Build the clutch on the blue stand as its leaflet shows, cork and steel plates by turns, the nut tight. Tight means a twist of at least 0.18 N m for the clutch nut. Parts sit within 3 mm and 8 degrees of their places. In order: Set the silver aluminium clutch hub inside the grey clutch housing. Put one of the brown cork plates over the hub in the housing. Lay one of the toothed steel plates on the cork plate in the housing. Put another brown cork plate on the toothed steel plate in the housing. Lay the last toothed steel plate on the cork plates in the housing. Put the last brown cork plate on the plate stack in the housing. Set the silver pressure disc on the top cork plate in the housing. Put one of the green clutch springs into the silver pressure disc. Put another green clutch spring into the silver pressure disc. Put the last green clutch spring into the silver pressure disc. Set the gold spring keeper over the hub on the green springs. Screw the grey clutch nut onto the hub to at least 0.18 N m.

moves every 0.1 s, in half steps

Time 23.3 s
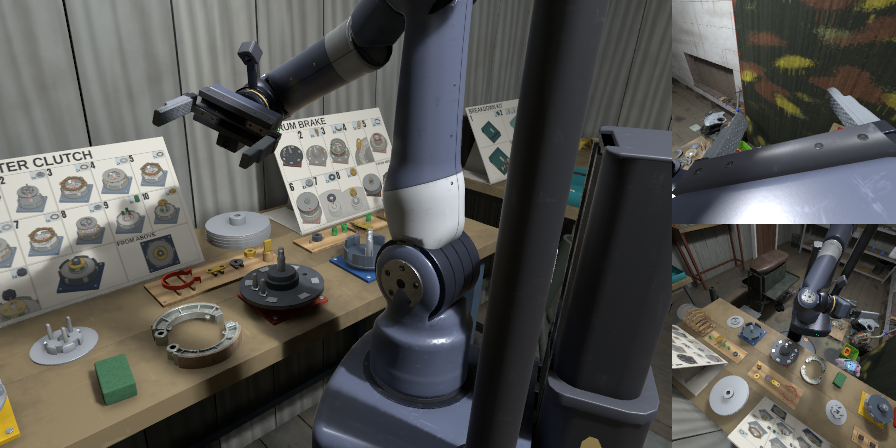C523 R458535398474508404410463522110e526487404

R500500500500500500466
R483520506502504497500
R456552517508510491500
R435576526511514485500
R422592529513520480500
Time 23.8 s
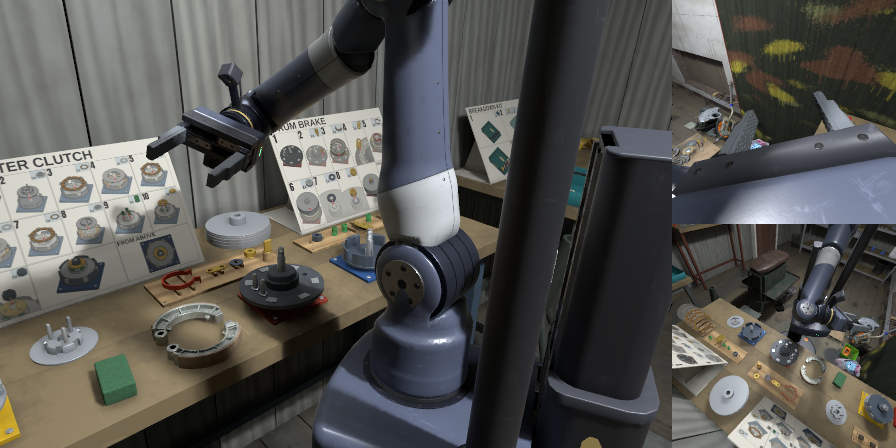C523 R447547401467515407409469527076e520489409

R418600532516524475500
R418600532519526474500
R417600534520528472500
R420600533521528471500
R419602535521530471500
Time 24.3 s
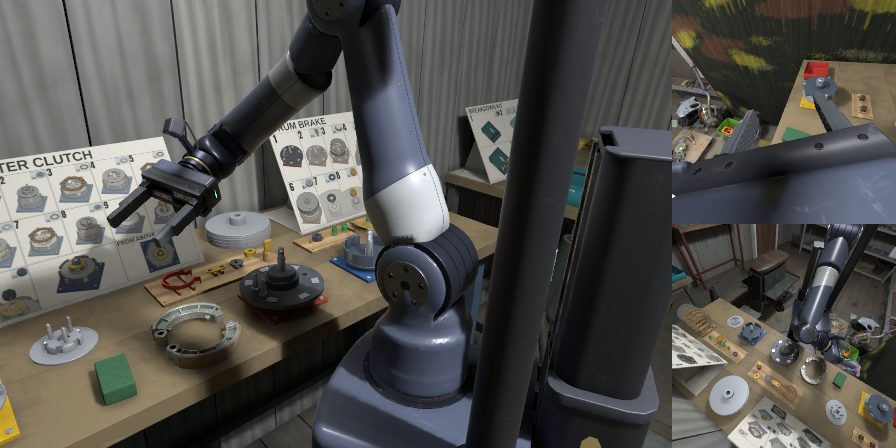C523 R425574410454540421411486544076e504493419

R419602535523530472500
R421600534523530472500
R420600536521530471500
R420600536520528472500
R420598536518526476500
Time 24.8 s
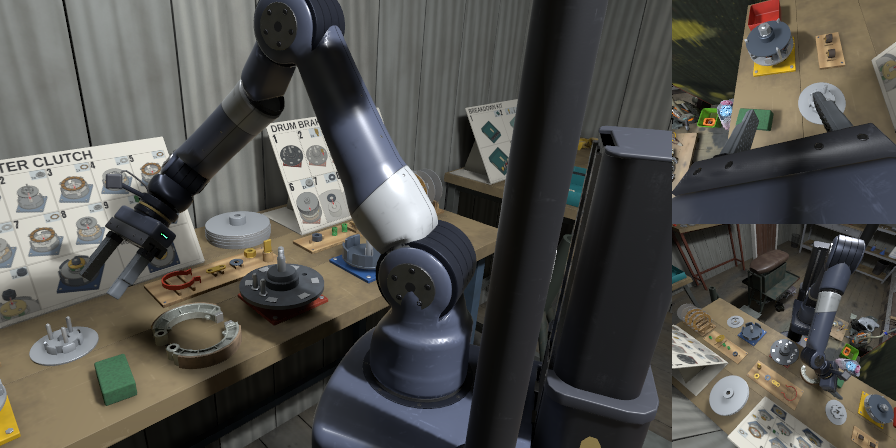C523 R404602420451565443423498564076e487502424

R427592532516522479500
R433584529513518485500
R454556520508512491500
R482522511505506496500
hold
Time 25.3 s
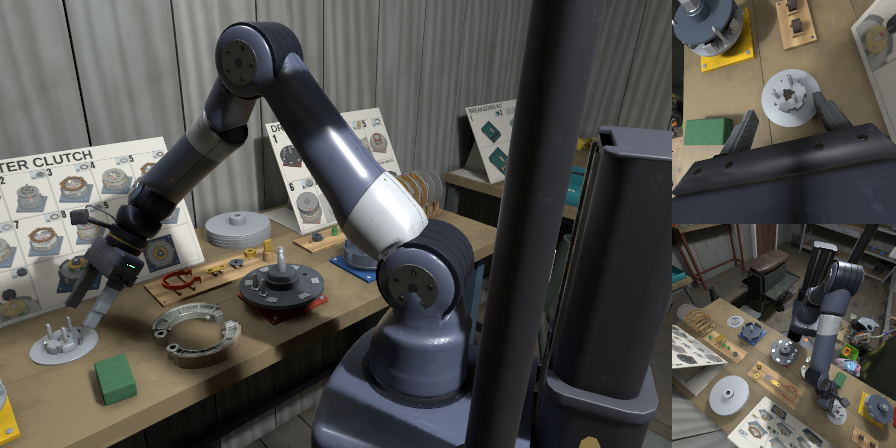C523 R391617425453575454430500572076e473513427

hold
R500498500
hold
R498502499
R489516491
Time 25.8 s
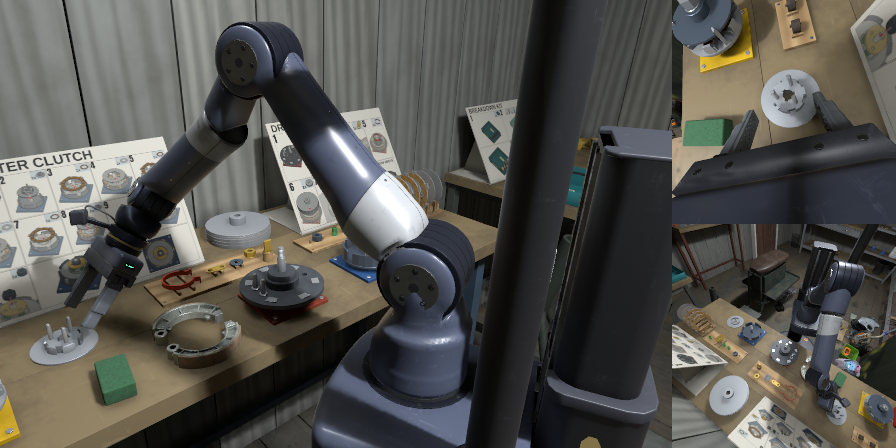C523 R391618425452575454430500572076e473513426

R478530486
R475534484
R477532485
R480526487
R488518489
